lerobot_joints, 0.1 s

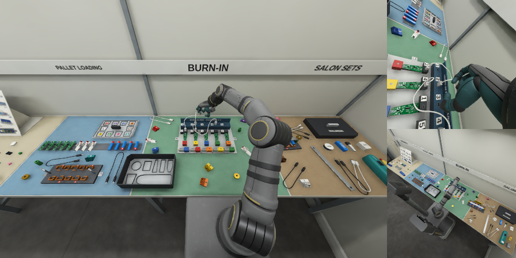R joints 23 45 40 70 -3 49 -47, 605 99 169, -4 -3 -100, 63 77 -5, 16, tips 14 20 91, 14 59 91, 5 37 62. Torso joints 548. Base. Head 0 48. Camera 19 159 698, 67 0 -74, 0 -100 0
{"j1.pos": 22.6, "j2.pos": 45.4, "j3.pos": 40.4, "j4.pos": 69.6, "j5.pos": -2.7, "j6.pos": 48.8, "j7.pos": -46.8, "grip.pos": 19, "thumb_x.pos": 13.8, "thumb_y.pos": 19.7, "thumb_z.pos": 90.6, "index_x.pos": 14.1, "index_y.pos": 59.2, "index_z.pos": 91.4, "middle_x.pos": 5.4, "middle_y.pos": 36.8, "middle_z.pos": 62.4, "t1.pos": 547.8, "forward.pos": 0.0, "left.pos": 0.0, "turn_left.pos": 0.0, "pan.pos": 0.0, "tilt.pos": 48.1}

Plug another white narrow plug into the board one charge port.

{"j1.pos": 13.6, "j2.pos": 44.7, "j3.pos": 33.4, "j4.pos": 65.8, "j5.pos": -5.5, "j6.pos": 51.2, "j7.pos": -30.6, "grip.pos": 19, "thumb_x.pos": 14.0, "thumb_y.pos": 19.4, "thumb_z.pos": 90.8, "index_x.pos": 14.2, "index_y.pos": 59.1, "index_z.pos": 91.3, "middle_x.pos": 5.5, "middle_y.pos": 36.8, "middle_z.pos": 62.3, "t1.pos": 547.8, "forward.pos": -0.1, "left.pos": 0.0, "turn_left.pos": 0.0, "pan.pos": 0.0, "tilt.pos": 48.1}
